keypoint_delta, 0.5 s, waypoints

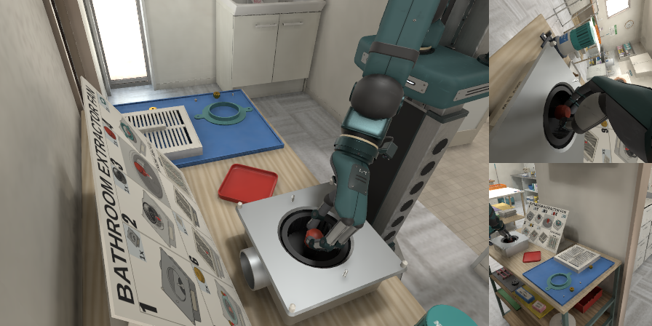R 142 414 323, -43 90 0, 0 0 -100, 19, tips 13 29 124, 21 65 125, 4 60 125. Base. Camera 496, 3 64 77, 100 -5 0

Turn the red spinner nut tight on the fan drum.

R426494524660516429623516478t505513497i500492498m500497499 B500500500
